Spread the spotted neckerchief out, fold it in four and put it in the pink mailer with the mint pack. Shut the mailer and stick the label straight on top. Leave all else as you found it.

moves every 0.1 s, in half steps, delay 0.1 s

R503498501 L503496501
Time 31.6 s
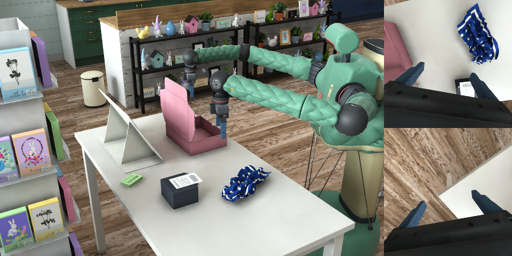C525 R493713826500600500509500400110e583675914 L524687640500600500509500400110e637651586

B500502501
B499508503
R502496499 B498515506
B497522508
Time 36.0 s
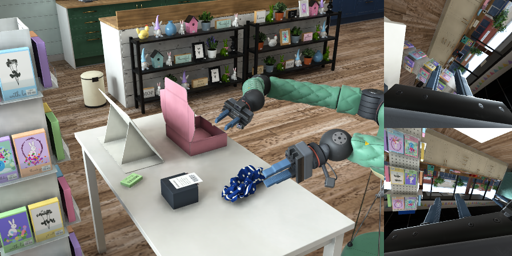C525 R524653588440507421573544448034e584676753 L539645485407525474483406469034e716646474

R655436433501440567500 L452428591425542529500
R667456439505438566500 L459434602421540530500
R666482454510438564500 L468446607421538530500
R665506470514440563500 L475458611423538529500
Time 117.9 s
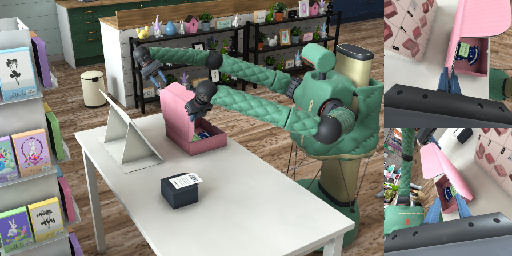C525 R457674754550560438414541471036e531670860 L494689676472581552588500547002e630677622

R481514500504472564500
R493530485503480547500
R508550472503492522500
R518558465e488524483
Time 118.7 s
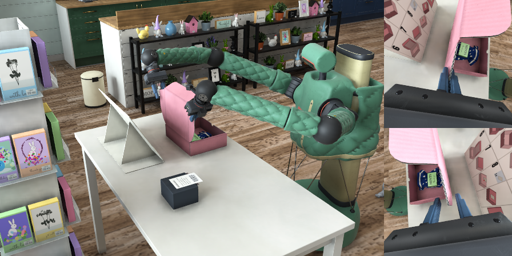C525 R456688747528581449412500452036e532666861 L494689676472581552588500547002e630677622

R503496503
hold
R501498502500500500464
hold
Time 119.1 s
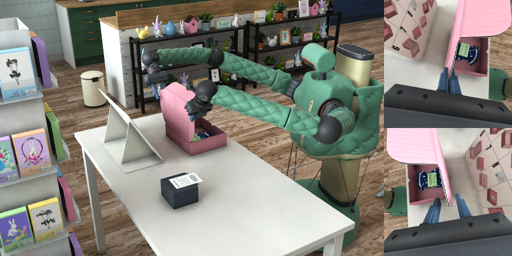C525 R457689746528581449412500453036e532666861 L495689676472581552588500547002e630677622

R503496503
hold
hold
hold
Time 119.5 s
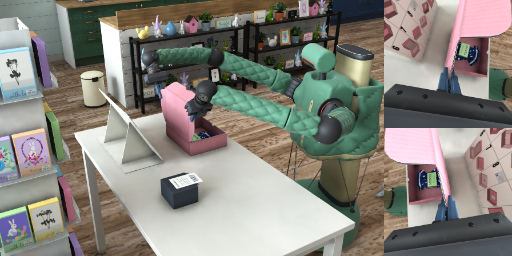C525 R457689746528581449412500453002e532666861 L495689676472581552588500547002e630677622

R505498503498510501500 L506496504500488500500
R510498505498530501500 L509496510500468500500
R517498507500544500500 L515498514500456500500
R517498507500548500500 L516498516500452500500
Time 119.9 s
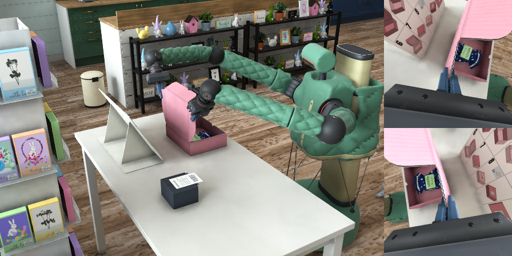C525 R458689746522581446407500462002e534665867 L495689676466581548582500557002e633676621

R516498503500548500500e520468536 L511498515500450500500
R517498501500550500500e524460528 L509498516500450500500
R519498500500550500500e528458520 L510498518500450500500
R521498500500550500500e531452511 L509498520500450500500
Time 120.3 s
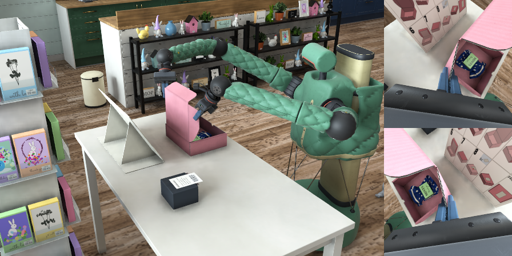C525 R461689747499581441400500502002e539656879 L498689679449580531552500585002e641672619

R521500500500550500500e534444502 L509498520498450501500
R520500498499548503500e537438490 L509500522499452503500
R522500497499548504500 L509500522499452504500
R522502497497548505500 L508500525497452505500e485454530
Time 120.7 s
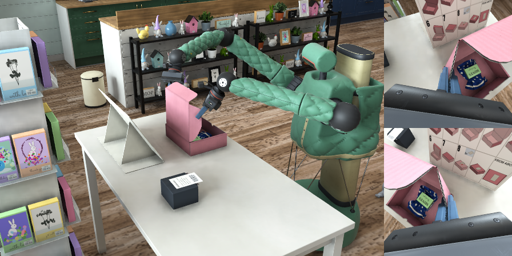C525 R466689747475580445408499539002e549642883 L500689683440579509516501599002e645664621

R524502496496548506500e538444467 L508502525498454507500e480454534
R524504496496548506500e529458467 L509502527499452509500
R525504498492546507500e527462466 L509504527497454511500
R527508500489546510500e526464464 L511506528497456516500
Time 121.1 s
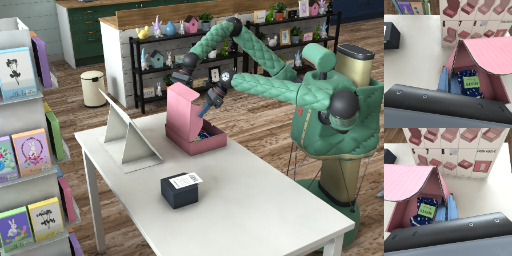C525 R471690746453575454428498570002e561627879 L502689688436575485480502598002e644653627

R532512500486542515500e526470469 L516510529496460520500
R533514504485534518500e516482478 L519514527495466525500
R530518507483524520500e499498492 L523518526492474528500
R529524512483516525500e484516509 L524522524488484529500
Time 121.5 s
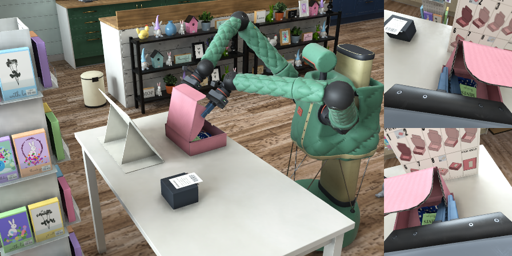C525 R477692746432563462451500587002e569618874 L506692693431563463453500588002e641646633

R532528515482510529500e458546533 L528528520485490532500
R532532515483504531500e429582553 L530532520484494535500
R529538518482500535500e414610559 L529536518480500536500
R526540517483498537500e419614549 L528538516478502537500
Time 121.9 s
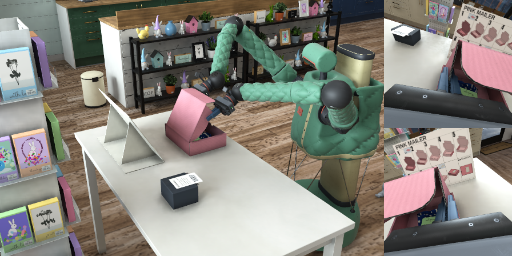C525 R484699749417538459457503590002e562626883 L512698697421539453448497585002e639646634

R521536514485496532500e430608536 L525536513481502531500
R518526511488498527500e441598525 L520528510485502526500
R509510508e467556509 L511512507492500513500
R505500503e485522499 L506502504497500503500
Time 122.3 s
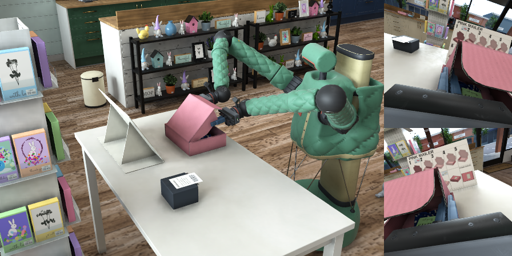C525 R488706752412514454454503589002e548648893 L516706699414514451450497586002e634650633

Re494506494
R502496499500500500500
R500498500
hold
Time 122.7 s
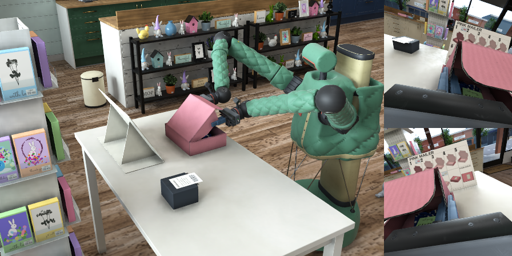C525 R488706752412514454454503589002e547651894 L516706700414514451450498587002e634650634

hold
R503496501500500500540
R503496501500500500540
R503496501500500500540
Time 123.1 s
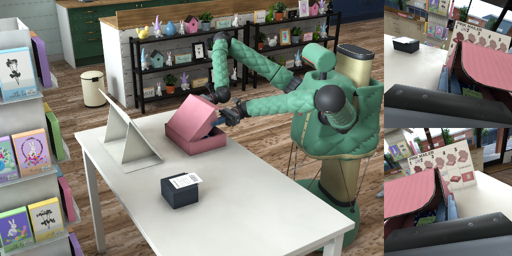C525 R488706752412514454454503589012e547651894 L516706700414514451450498586002e634650634

R501498502500500500540
R501498502500500500528
hold
hold
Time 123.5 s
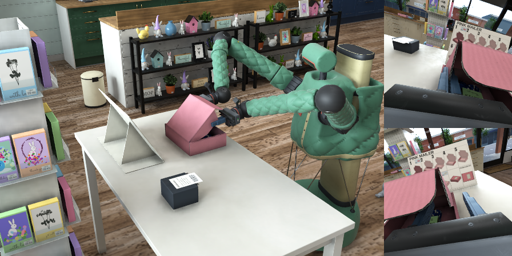C525 R488706752412515454454503589070e547651894 L516706700414514451450498587002e634650634

hold
R515494508
R545490523e509494516
R565484544502500499500e524486536
R563480564504500494500e536484560 L503496501
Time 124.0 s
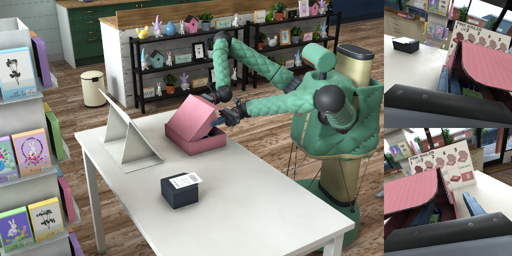C525 R490706753412515454454503589070e548650896 L516706700414514451450498587002e634650634

R535478577508498487500e539504586
R493476588513496481500e542522604
R464472577519496473500
R459460536520498466500 L501498502
